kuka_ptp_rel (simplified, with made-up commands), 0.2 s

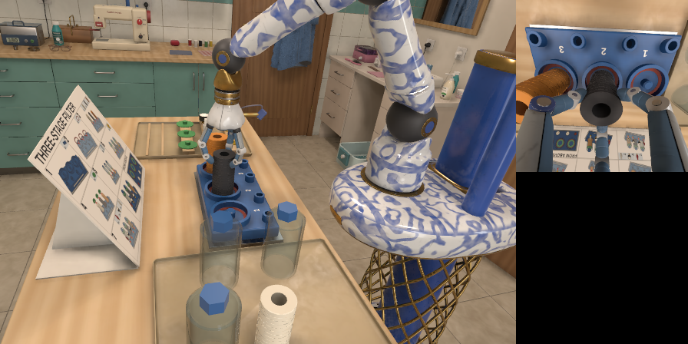R joints -12 29 -36 107 21 51 -96, 480 -126 144, 0 0 -100, 47 88 0, 48, tips 0 -33 146, 28 16 146, -28 16 146. Torso joints 591. Base. Camera 644 649 552, -28 -83 -49, -96 27 9

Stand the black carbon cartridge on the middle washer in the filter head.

GRIP(33.6)
SET_thumb({thumb_x 0.0, thumb_y -6.1, thumb_z 1.7})
SET_index({index_x 8.1, index_y 3.3, index_z 3.0})
SET_middle({middle_x -7.9, middle_y 3.5, middle_z 3.0})
